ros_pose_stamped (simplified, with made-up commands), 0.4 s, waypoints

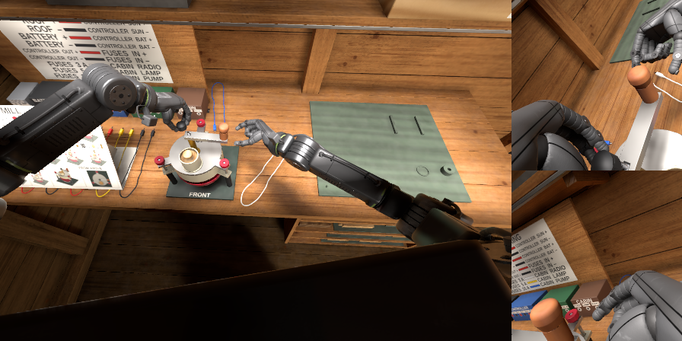R 532 -21 1061, 16 90 -39, 99 -17 2, 26, tips 13 13 105, 13 66 105, 5 37 62, -9 34 56, -18 33 50. L 556 131 1106, -2 0 -100, -69 72 1, 19, tips 13 -23 104, 19 -55 105, 5 -53 106, -9 -36 47, -18 -35 43. Base. Camera 120 -10 1568, 49 -7 -87, -15 -99 0
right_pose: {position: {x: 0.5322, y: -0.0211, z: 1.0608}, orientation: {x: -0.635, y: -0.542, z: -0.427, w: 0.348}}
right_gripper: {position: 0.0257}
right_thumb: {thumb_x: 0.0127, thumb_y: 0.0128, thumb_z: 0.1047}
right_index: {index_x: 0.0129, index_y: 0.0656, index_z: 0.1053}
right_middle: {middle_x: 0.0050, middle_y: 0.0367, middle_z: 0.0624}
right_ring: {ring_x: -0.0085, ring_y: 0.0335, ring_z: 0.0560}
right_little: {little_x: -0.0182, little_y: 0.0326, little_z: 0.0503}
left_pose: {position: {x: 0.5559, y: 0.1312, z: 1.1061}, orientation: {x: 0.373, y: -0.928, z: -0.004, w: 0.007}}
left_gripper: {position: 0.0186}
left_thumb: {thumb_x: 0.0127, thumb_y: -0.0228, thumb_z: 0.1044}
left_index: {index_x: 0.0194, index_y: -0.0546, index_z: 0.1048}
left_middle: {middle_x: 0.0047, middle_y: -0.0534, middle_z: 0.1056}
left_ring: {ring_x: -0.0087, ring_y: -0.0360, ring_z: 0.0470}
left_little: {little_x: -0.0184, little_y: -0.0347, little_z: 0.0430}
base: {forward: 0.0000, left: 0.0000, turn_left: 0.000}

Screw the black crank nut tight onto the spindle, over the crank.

right_pose: {position: {x: 0.5328, y: -0.0189, z: 1.0584}, orientation: {x: -0.636, y: -0.540, z: -0.428, w: 0.347}}
right_gripper: {position: 0.0258}
right_thumb: {thumb_x: 0.0128, thumb_y: 0.0127, thumb_z: 0.1047}
right_index: {index_x: 0.0129, index_y: 0.0658, index_z: 0.1054}
right_middle: {middle_x: 0.0050, middle_y: 0.0366, middle_z: 0.0618}
right_little: {little_x: -0.0181, little_y: 0.0327, little_z: 0.0503}
left_pose: {position: {x: 0.5590, y: 0.1221, z: 1.0933}, orientation: {x: 0.369, y: -0.929, z: -0.008, w: 0.005}}
left_gripper: {position: 0.0040}
left_thumb: {thumb_x: 0.0131, thumb_y: -0.0349, thumb_z: 0.1013}
left_index: {index_x: 0.0186, index_y: -0.0480, index_z: 0.1030}
left_middle: {middle_x: 0.0052, middle_y: -0.0472, middle_z: 0.1037}
left_ring: {ring_x: -0.0090, ring_y: -0.0354, ring_z: 0.0465}
left_little: {little_x: -0.0181, little_y: -0.0347, little_z: 0.0431}
